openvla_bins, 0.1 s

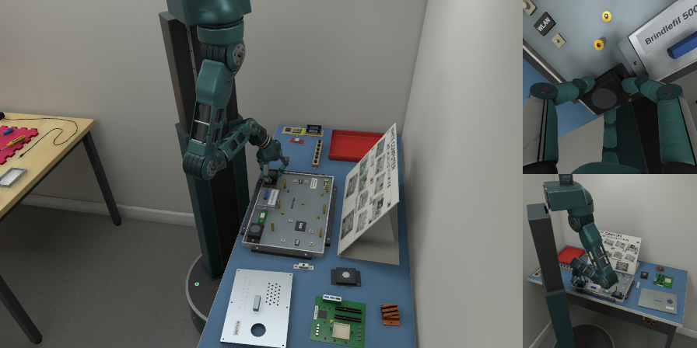R 39 5 1612, 9 78 62, -97 20 -11, 42, tips 0 -31 151, 23 13 150, -27 15 150. Base. Camera 1043, -5 -79 -62

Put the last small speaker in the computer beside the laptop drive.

128 130 129 128 128 128 47 128 128 128 128 128 128 128 128 128 128 128 128
